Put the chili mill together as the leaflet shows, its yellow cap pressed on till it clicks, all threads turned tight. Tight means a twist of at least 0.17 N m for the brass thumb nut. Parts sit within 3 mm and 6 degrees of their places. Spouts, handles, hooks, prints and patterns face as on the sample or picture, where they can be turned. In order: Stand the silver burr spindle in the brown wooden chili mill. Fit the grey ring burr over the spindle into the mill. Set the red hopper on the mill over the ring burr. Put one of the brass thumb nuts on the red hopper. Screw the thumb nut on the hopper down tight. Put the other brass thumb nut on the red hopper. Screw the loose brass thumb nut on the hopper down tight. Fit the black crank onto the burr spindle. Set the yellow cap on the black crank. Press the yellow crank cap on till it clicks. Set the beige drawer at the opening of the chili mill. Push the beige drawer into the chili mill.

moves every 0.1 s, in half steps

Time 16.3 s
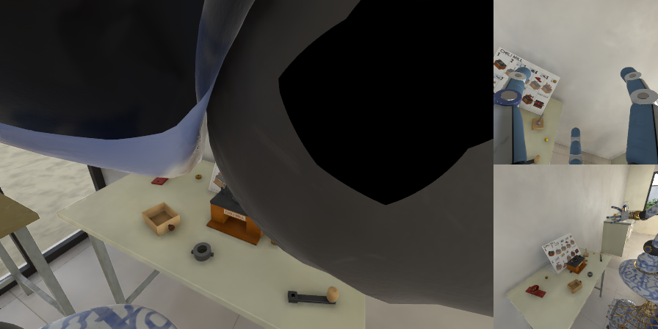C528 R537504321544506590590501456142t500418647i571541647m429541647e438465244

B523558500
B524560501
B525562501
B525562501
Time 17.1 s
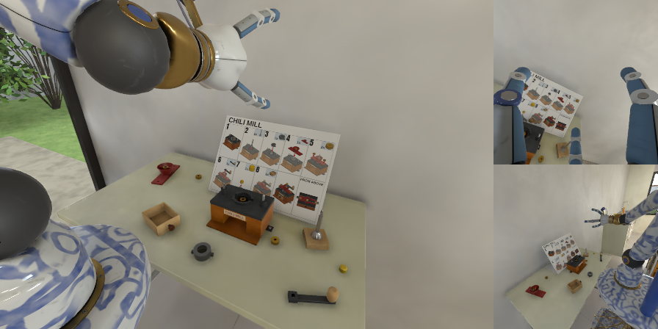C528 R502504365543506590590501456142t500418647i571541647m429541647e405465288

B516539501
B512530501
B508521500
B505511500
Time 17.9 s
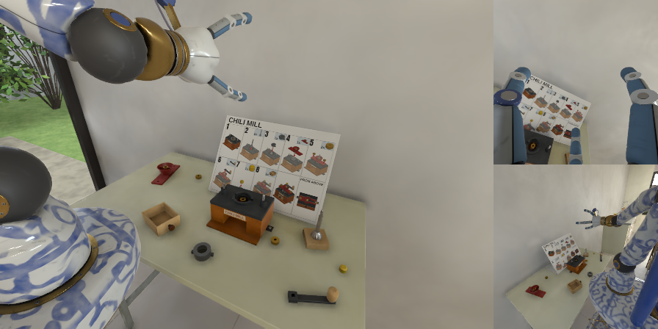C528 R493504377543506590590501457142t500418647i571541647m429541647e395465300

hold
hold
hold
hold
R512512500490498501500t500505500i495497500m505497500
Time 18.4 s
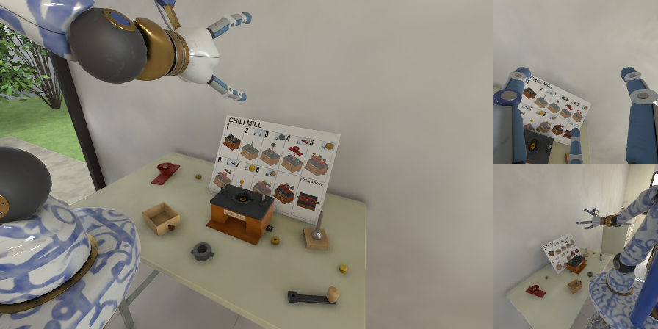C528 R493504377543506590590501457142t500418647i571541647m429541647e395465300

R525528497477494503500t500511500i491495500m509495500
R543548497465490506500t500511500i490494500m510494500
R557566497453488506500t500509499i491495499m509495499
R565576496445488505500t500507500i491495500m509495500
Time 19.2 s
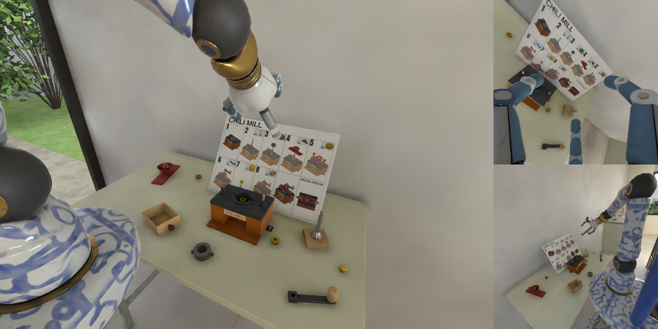C528 R516534376529565570596481478098t500439647i548527647m452528647e425460316

R567584498448488493500t500508500i490494500m510494500
R566584500451488490500t500508500i490494500m510494500
R566584500453488486500t500508500i490494500m510494500
R566584500458486485500t500509500i489494500m511494500
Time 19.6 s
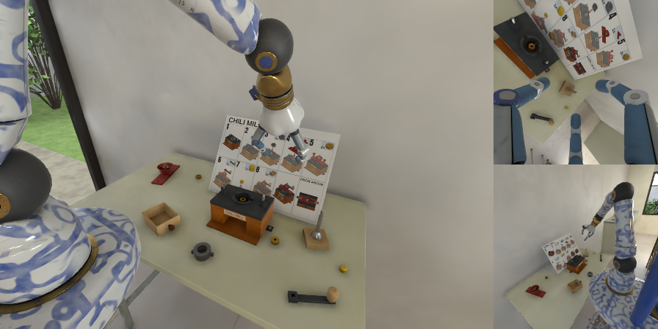C528 R531554375528585545595470496074t500449647i536521647m464521647e442465327

R565584498460484483500t500510500i489494500m511494500
R565586496464482479500t500512500i489494500m511494500
R565584498468480480500t500512500i489494500m511494500
R561580498472480480500t500512500i495497500m505497500
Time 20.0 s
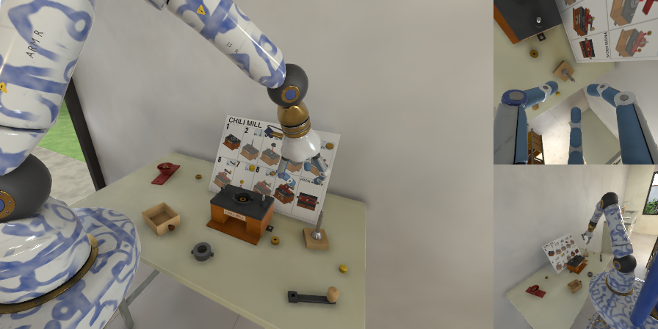C528 R546573374535590525589460519045t500462647i523513647m477514647e457474339

R553572499478482481500t500513500i495497500m505497500
R538554499486486484500t500513500
R524536499491490489500t500507497i488493495m512493495
R510516497495494493500t500502500i499499500m501499500
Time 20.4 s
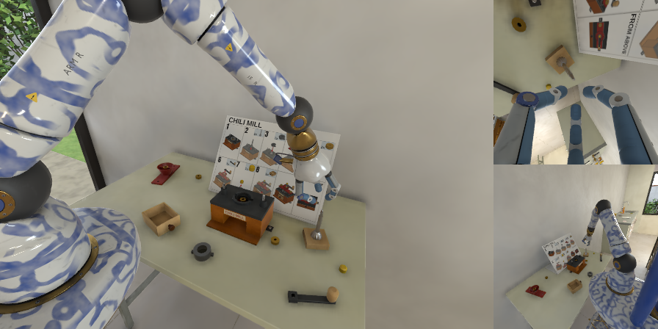C528 R556585374543589519582454534025t500477646i517510646m483510646e465481344

R502504498498498498500t500501500
Ri505503502
hold
R502502500500500502500
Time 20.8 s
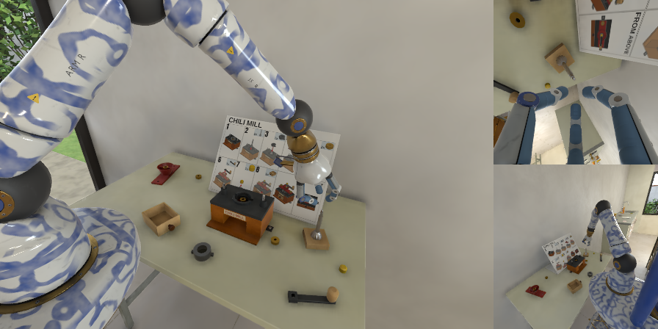C528 R556586373543588518581453535026t500478646i518510647m482510647e466481344

R509510505494500515500
R521522511488500529500
R528530516483498542500
R528532516480498550500
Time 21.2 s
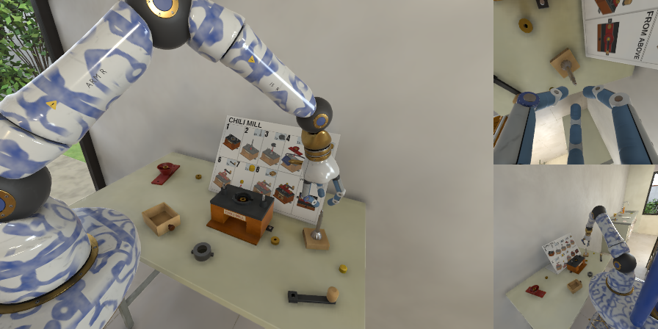C528 R559590375524596511588473539027t500478646i519511647m482510647e474492350

R521540511482500544500
R513548508488500531500
R505552505494500515500
R502554502t500502501i497498500m503498500
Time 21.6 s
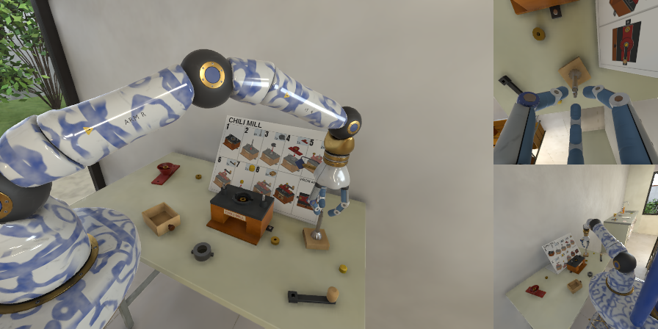C528 R562601377500600501591500540027t500478646i519511647m482510647e487514353

R500554502t500504501i496498500
R500554500t500502500i499499499m501499499
R500544500t500504498i494497497m506497497
R500534500t500503500i498499500m503499500
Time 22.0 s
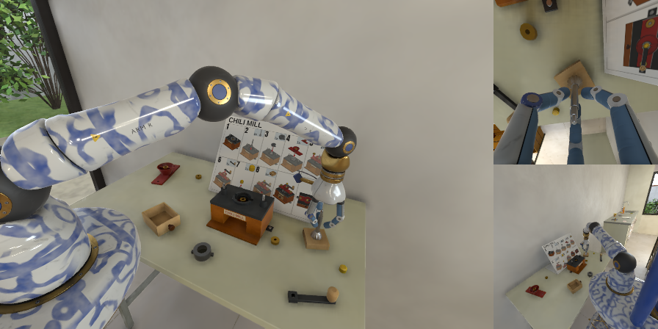C528 R561612377500600501592500540019t500482646i515509646m485508646e489519354

R500518500t500504501i497498501m503498501
Rt500503501i498499501m502499501
Rt500505500i496498500m504498500
Rt500501499i496497500m505497500
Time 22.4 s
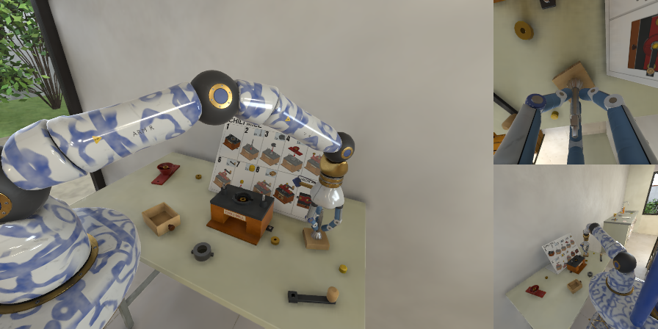C528 R561614377500600501592499540011t500486647i512507647m489507647e489520354

Ri496497500
Rt500502499i499499499m501500499
Rt500506498i496498497m504498497
Rt500509497i492496495m508496495
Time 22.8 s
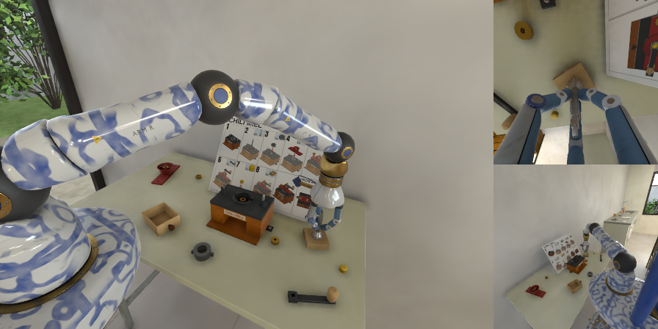C528 R561614377500600501591499540008t500487647i511506647m491506647e489520354

Rt500510495i489494493m511493493
Rt500509496i489493494
hold
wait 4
R500496500
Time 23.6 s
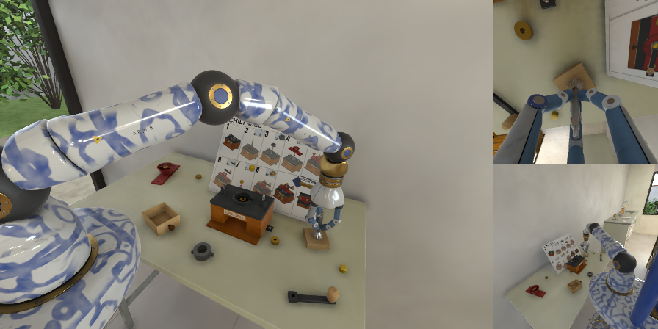C528 R561615377500600501591499540006t500488646i510506646m491505646e489520354

hold
hold
hold
R500482500
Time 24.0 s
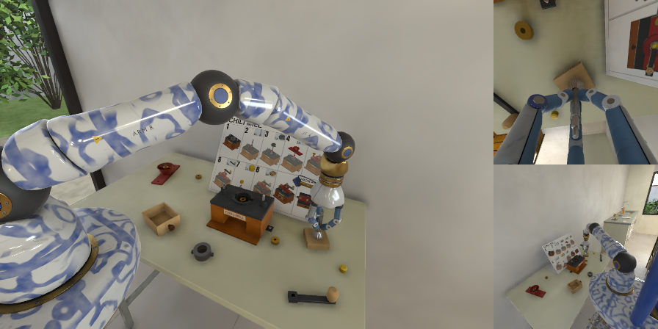C528 R561614377500600501591499540006t500488646i510506646m491505646e489520354

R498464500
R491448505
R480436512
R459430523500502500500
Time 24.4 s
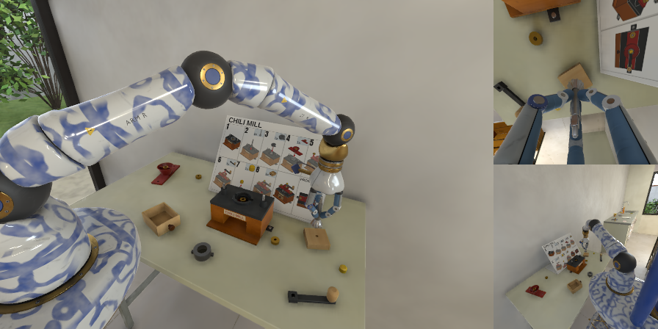C528 R559602379501600501592499540006t500488646i510506646m491505646e486513354

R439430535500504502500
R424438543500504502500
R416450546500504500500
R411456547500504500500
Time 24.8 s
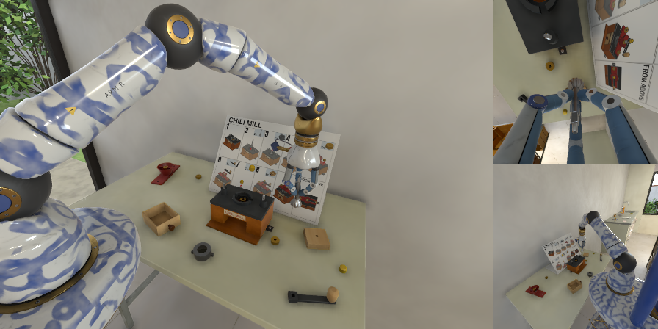C528 R542590388501600502593498537006t500488646i510506646m491505646e473497358

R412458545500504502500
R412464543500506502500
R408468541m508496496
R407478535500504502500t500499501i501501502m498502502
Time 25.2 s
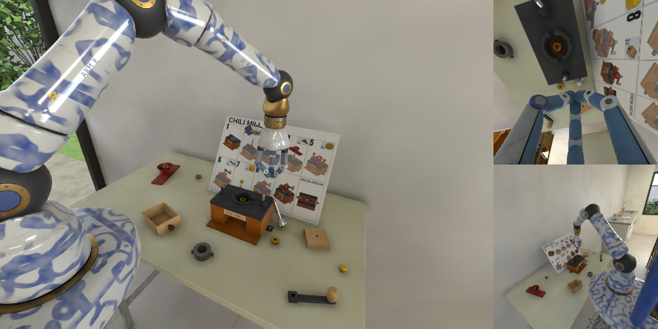C528 R522582397501600502594498534000t500492645i506503645m494503644e458485360

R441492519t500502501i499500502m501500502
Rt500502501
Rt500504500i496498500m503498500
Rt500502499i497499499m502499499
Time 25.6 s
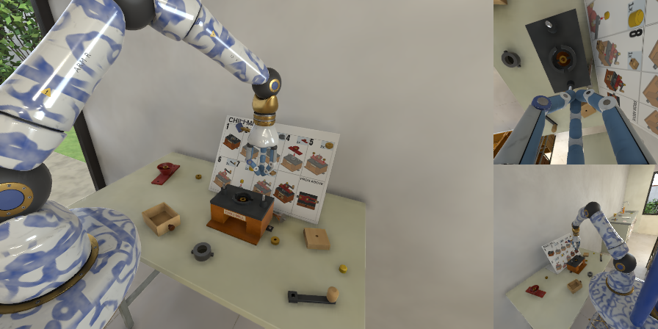C528 R517582399500600501594499533000t500492647i507504648m493504647e454482360

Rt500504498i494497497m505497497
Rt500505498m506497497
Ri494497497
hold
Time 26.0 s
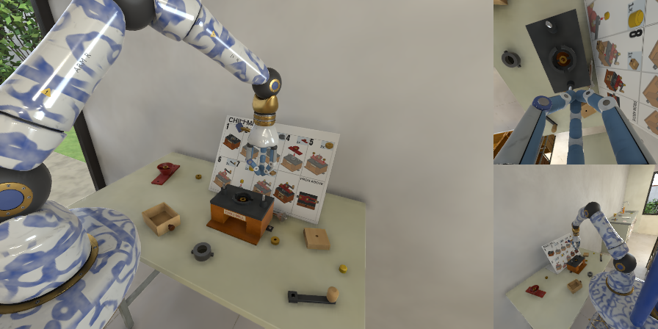C528 R517582399500600501594499533000t500492647i506504647m494504647e454482360

R504504497t500503498i496497497m504498497
R519516492504500502500t500495499i503502499m497502499
R540532485513500508500t500484500i513508500m487508500
R566548476530498516500t500481500i517510500m482510500
